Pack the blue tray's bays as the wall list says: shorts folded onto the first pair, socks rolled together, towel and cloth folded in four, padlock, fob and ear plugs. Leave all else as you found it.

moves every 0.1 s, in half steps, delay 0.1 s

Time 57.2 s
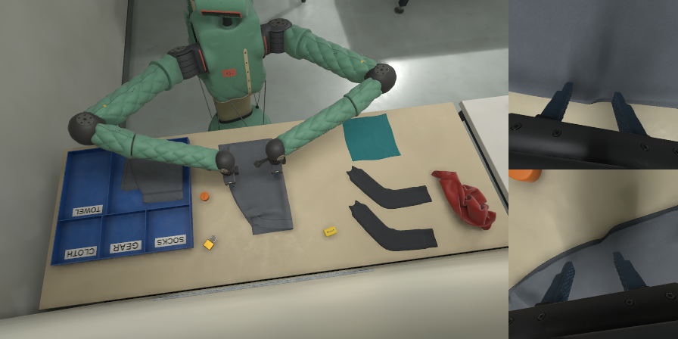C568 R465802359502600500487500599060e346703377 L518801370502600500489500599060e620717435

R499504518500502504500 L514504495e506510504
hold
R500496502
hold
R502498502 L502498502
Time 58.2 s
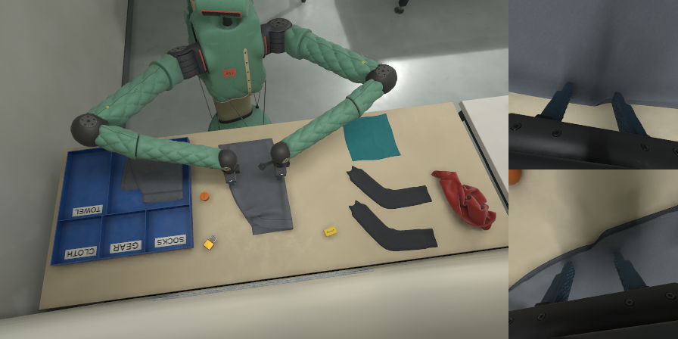C568 R465806362500600500488500599060e349703376 L521806369500600500489500599060e623720437

R500516502e504528488 L500518502
R502508502e504528488
R500502502 L502502502
hold
hold
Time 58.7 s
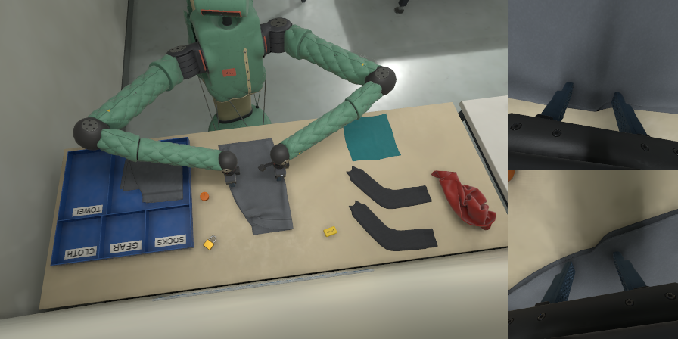C568 R465809362500600500488500599060e348707374 L521809368500600500489500599060e623722436

hold
L500502502
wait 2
R500500504500500500497 L502502502500500500497
L502502502500500500496
hold
R500500502500500500497 L502502504500500500497
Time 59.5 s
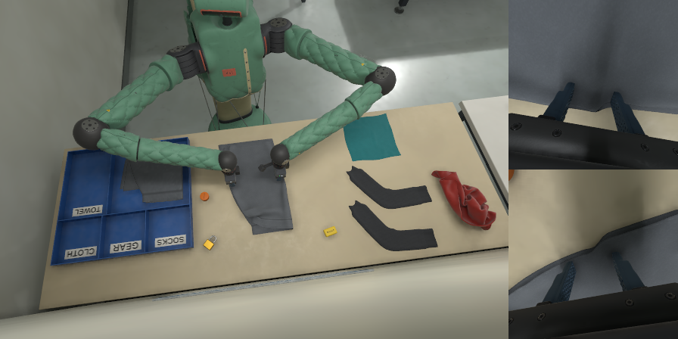C568 R465809362500600500488500599057e348707375 L521810368500600499489501599056e623722436

hold
R502500502500500502497 L500502504502500500497
hold
R500502502500500500497 L502502504500500500497
hold
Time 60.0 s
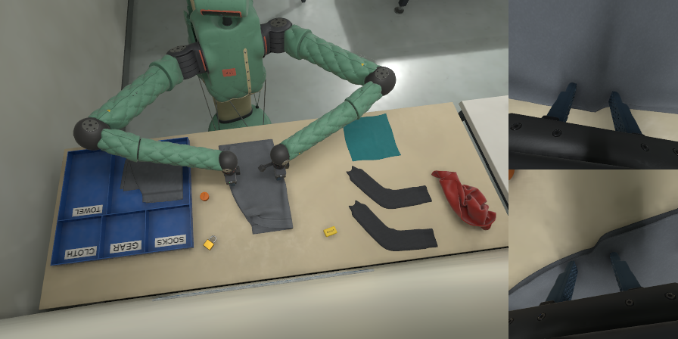C568 R465809362500600500488500599049e349707374 L521810368500600500489500599048e623722436

R500500504500500500497 L500502504500500500497
hold
R500500502500500500497 L502502502500500500497
hold
R500502502500500502497 L502502504502500500497
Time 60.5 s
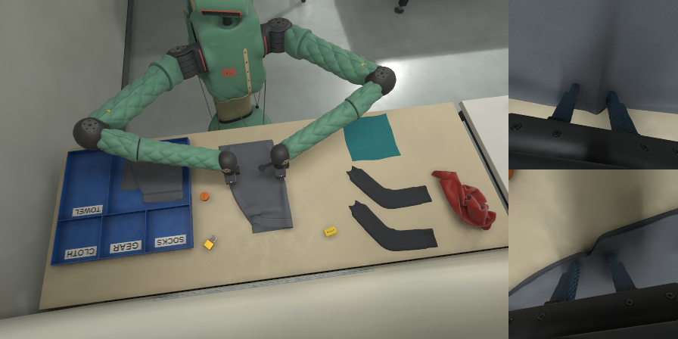C568 R465809362500600500488500599043e348707374 L521810368500600499489501599043e623722436

hold
R500500504500500500497 L502502504500500500497
hold
R500502502500500500497 L500502504500500500497
hold
